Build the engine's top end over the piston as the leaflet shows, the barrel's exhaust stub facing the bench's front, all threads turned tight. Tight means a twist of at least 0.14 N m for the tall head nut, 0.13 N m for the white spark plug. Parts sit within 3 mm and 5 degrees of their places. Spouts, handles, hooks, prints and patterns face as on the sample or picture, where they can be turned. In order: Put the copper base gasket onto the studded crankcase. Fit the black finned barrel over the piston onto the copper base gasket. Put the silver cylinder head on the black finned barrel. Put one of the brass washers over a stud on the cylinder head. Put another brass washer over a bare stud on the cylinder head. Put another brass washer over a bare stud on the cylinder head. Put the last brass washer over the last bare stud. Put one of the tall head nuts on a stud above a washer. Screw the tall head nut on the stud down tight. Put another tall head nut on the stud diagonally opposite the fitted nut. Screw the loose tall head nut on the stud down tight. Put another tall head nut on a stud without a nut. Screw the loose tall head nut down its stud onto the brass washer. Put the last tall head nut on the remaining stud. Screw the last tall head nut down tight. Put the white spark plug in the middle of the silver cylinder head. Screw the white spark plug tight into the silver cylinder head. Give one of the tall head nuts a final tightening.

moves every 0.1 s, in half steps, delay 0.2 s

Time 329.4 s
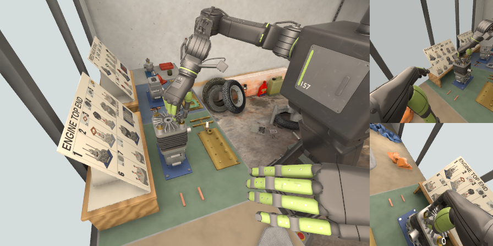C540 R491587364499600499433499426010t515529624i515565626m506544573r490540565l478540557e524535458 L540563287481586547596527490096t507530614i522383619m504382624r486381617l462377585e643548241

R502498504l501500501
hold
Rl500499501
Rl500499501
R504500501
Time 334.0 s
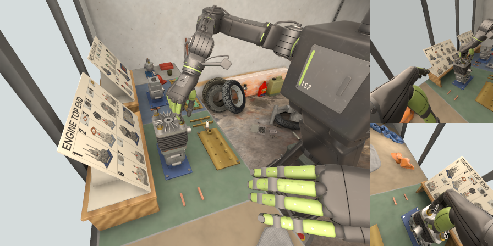C540 R493587366500600500434500425013t515529625i516570627m507544574r490540566l478539560e525535460 L541563287480586547596527491096t507530614i522383619m504382624r486381617l462377585e643548241

R532498467
R550496497
R542496527
R506498545
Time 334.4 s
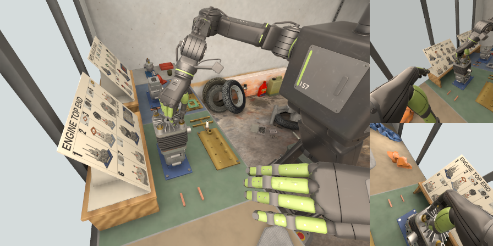C540 R490587361501600500433501426013t511526625i515565626m507544574r490540566l478539560e522534454 L540563288481586547596527490096t507530614i522383619m504382624r486381617l462377585e643548241

R472498537
R452500511
R459502482i499493498e484494465
R496500462i500498499e483486460
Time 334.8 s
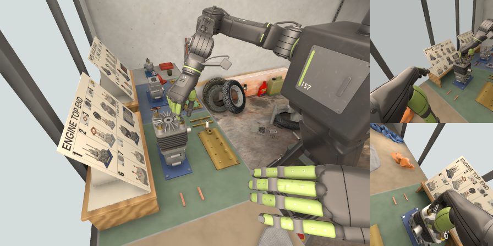C540 R493587366500600500434500425013t515529625i516571627m507544574r490540566l478539560e525536460 L541563287480586547596527491096t507530614i522383619m504382624r486381617l462377585e643548241

R532498467e491488476
R550496497
R542496527
R505496544
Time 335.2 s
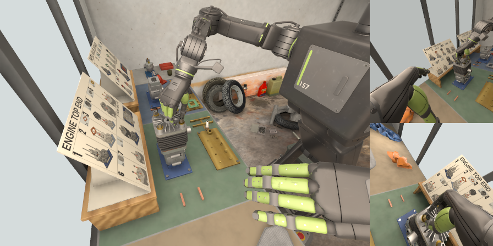C540 R490587361501600500433501426013t511526625i515564625m507544574r490540566l478539560e522534454 L540563288481586547596526490096t507530614i522383619m504382624r486381617l462377585e643548241

R470498537
R450502510i499497500
R458502483i499493499
R498500463i500498500
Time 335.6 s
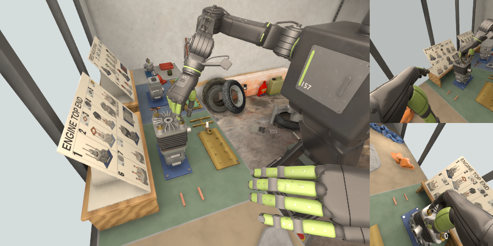C540 R493587366500600500434500425013t515529625i516570626m507544574r490540566l478539560e525535460 L541563287480586547596527491096t507530614i522383619m504382624r486381617l462377585e643548241

R532498467
R550496497
R542496527
R505498544e518500536
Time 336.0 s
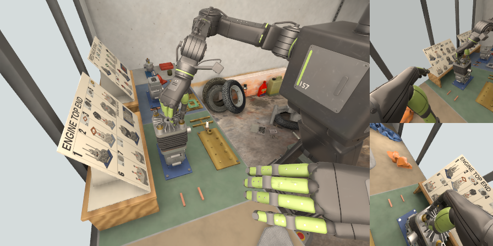C540 R490588361501600500433501426013t511526625i515564625m507544574r490540566l478539560e522535454 L540563288481586547596526490096t507530614i522383619m504382624r486381617l462377585e643548241

R472498537
R452500511i499497499
R458502483i499493498
R496500462
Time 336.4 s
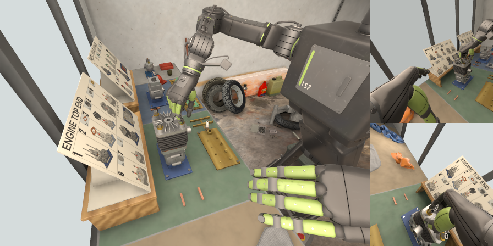C540 R493587366500600500434500425013t515529625i516571627m507544574r490540566l478539560e525535460 L541563287480586547596527491096t507530614i522383619m504382624r486381617l462377585e643548241

R532498467i500499500
R550496497i500501501
R544496525
R505498544
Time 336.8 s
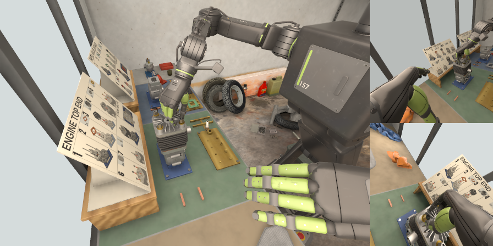C540 R490588361501600500433501426013t511526625i515564625m507544574r490540566l478539560e522535454 L540563288481586547596526490096t507530614i522383619m504382624r486381617l462377585e643548241

R471498538e512500521
R452500511i499496499
R455502483i499492498
R476500479i500498499
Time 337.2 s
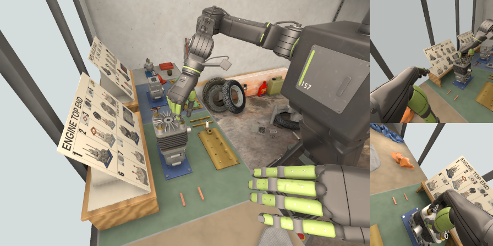C540 R493587366500600500434500425013t515529625i516571627m507544574r490540566l478539560e525535460 L541563287480586547596527491096t507530614i522383619m504382624r486381617l462377585e643548241

hold
hold
hold
hold
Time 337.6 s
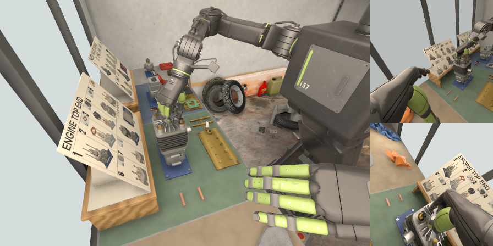C540 R486588364501600500433501425009t515529625i515564625m507544574r490540566l478539560e523535456 L540563287481586547596527490096t507530614i522383619m504382624r486381617l462377585e643548241

hold
hold
hold
R500498503
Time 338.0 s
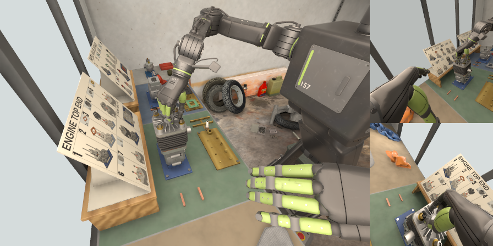C540 R487587364500600500433500426010t515529625i515564625m507544574r490540566l478539560e523535456 L540563287481586547596527491096t507530614i522383619m504382624r486381617l462377585e643548241

hold
hold
R506498499
R521498486
R538498476
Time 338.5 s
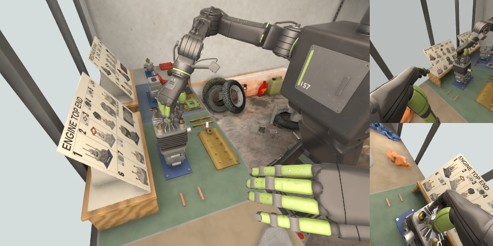C540 R486587364500600500433500426010t515529625i515564625m507544574r490540566l478539560e523535456 L540563287481586547596527490096t507530614i522383619m504382624r486381617l462377585e643548241

R548498496500500500500
R545498524
R509498542
R474498538
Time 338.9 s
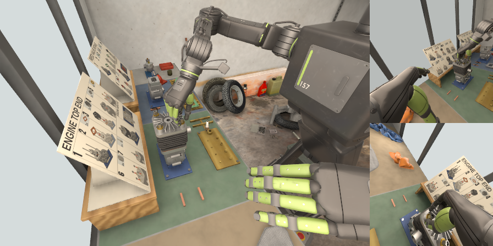C540 R494588362500600500433500426010t514528625i515564625m507544574r490540566l478539560e523534455 L540563287481586547596527490096t507530614i522383619m504382624r486381617l462377585e643548241

R452500514e498498496
R456500485i499493499e486492469
R493498462
R529498464
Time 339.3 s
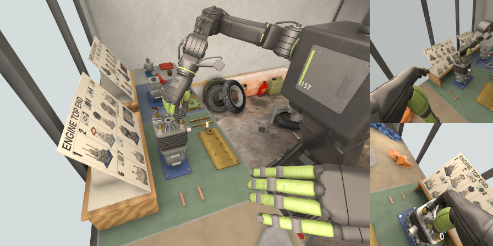C540 R489588366500600500433500426010t515529625i515565625m507544574r490540566l478539560e525535459 L540563287481586547596527491096t508530614i522383619m504382624r486381617l462377585e643548241

R546496495t501500500i500501500
R545496524t505503500i500501500
R510498543
R473498540t500501500
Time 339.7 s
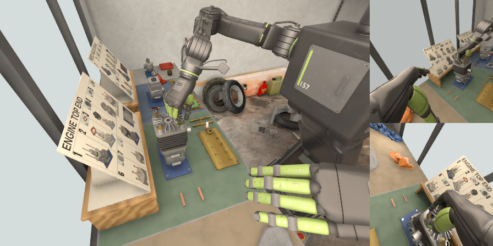C540 R494588362500600500433500426011t514528625i515565625m507544574r490540566l478539560e523534455 L540563287481586547596527490096t507530614i522383619m504382624r486381617l462377585e643548241

R452500514i499496499
R458502483i499492499
R493500462i500497500e483488460
R530498463i500499500
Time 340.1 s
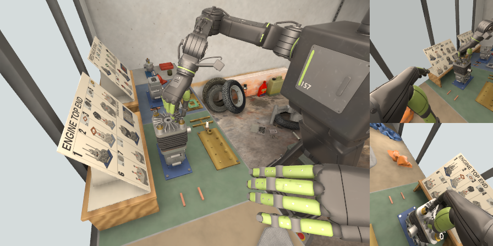C540 R489588366500600500433500426010t515529625i515566625m507544574r490540566l478539560e525535459 L540563287481586547596527490096t507530614i522383619m504382624r486381617l462377585e643548241

R549496495
R544496525t506503499i500501500
R508496543
R473498540t501500500
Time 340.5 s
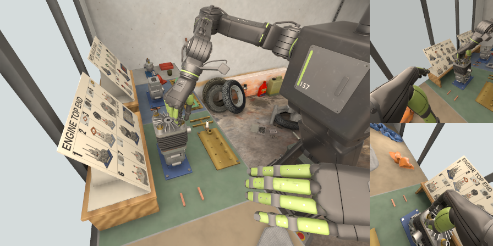C540 R494588362500600500433501426011t514528625i515564625m507544574r490540566l478539560e523534455 L540563287481586547596527490096t507530614i522383619m504382624r486381617l462377585e643548241

R454502515t499500500i499496499
R455502486i499492498
R493498462i500497499
R529498464i500499500
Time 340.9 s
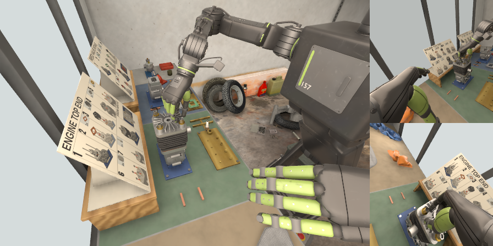C540 R488588365500600500433500426010t515529624i515565625m507544574r490540566l478539560e524535457 L540563288481586547596527490096t507530614i522383619m504382624r486381617l462377585e643548241

R546496495i500501500e503490502
R546496525t506503500e516492529
R510498543
R473500540t501500500
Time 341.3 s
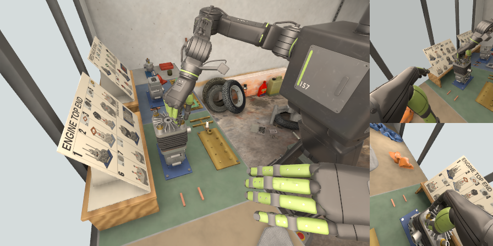C540 R493588362500600500433500426011t513528624i515565625m507544574r490540566l478539560e523534455 L540563287481586547596527490096t507530614i522383619m504382624r486381617l462377585e643548241

R455502513i500495500
R455502486i499492499
R492498464i500497500
R528498463
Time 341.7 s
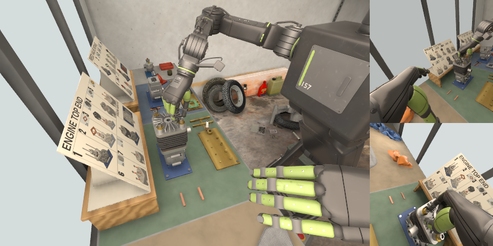C540 R489588366500600500433500425011t515529624i515566626m507544574r490540566l478539560e525535459 L540563287481586547596527491096t508530614i522383619m504382624r486381617l462377585e643548241

R538496486i500501500
R531496506t505504500
R507496520
R489498522t501501500
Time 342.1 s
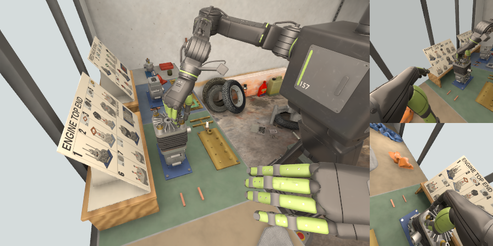C540 R492588361500600500433500426012t514527624i515564625m507544574r490540566l478539560e522534454 L540563287481586547596527490096t507530614i522383619m504382624r486381617l462377585e643548241

R486500515
R494500508
hold
hold
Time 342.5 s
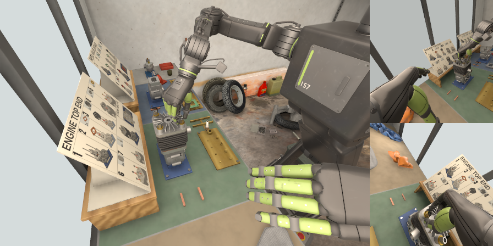C540 R491588364500600500433500426010t516529624i515565625m507544574r490540566l478539560e523535457 L540563287481586547596527491096t507530614i522383619m504382624r486381617l462377585e643548241

hold
hold
hold
hold
R503500500500486500500e502494501
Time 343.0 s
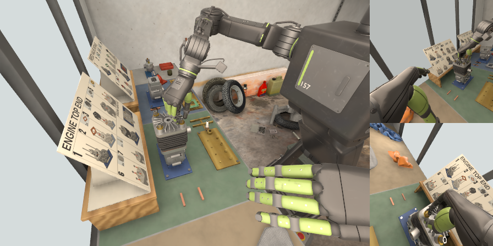C540 R491588364500600500433500426010t516529624i515565625m507544574r490540566l478539560e524535457 L540563287481586547596527491096t507530614i522383619m504382624r486381617l462377585e643548241

R504500495499470502500
R502498497499454502500
R502500501498440499500
R500498503498430499500e491544496
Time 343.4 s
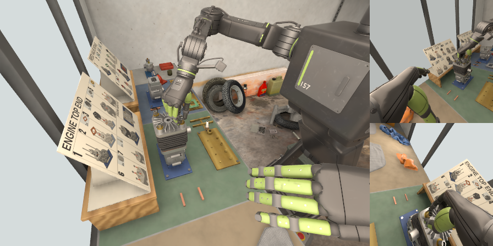C540 R491588363500600500445500416010t516529624i515565625m507544574r490540566l478539560e524535457 L540563287481586547596527491096t507530614i522383619m504382624r486381617l462377585e643548241

R500496503500424500500e483564480
R502498501499434502500
R502500501499466502500
R503498502500490500500
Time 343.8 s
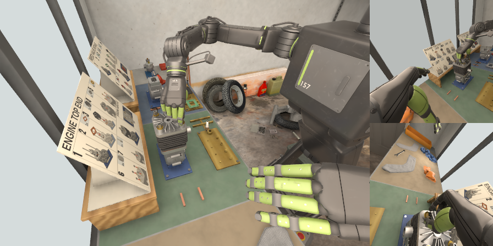C540 R491588363500600500494500400010t516529624i515565625m507544574r490540566l478539560e522544456 L540563287481586547596527491096t507530614i522383619m504382624r486381617l462377585e643548241

hold
hold
hold
hold
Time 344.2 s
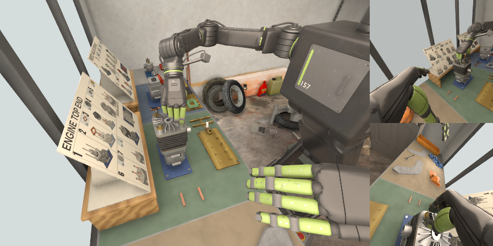C540 R491588363500600500503500400010t516529624i515565625m507544574r490540566l478539560e521546454 L540563287481586547596527490096t507530614i522383619m504382624r486381617l462377585e643548241

Rt499505500i500496500
hold
Ri500495500
Rt500505500i500495500
Rt500499500i500495500
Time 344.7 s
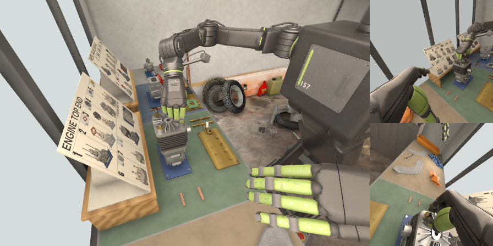C540 R491588363500600500503500400005t515533625i516561625m507544574r490540566l478539560e521546454 L540563287481586547596527490096t507530614i522383619m504382624r486381617l462377585e643548241

Rt501504499i501496499
Rt502516494i503485494m500500498r500500498l500501498
Rt503527489i505475488m500500497r500500497l501500497
R500498503500506500500t503531486i505472485m500500497r500500497l501501497
R502498504500518500500m500500497r500500497l501501497
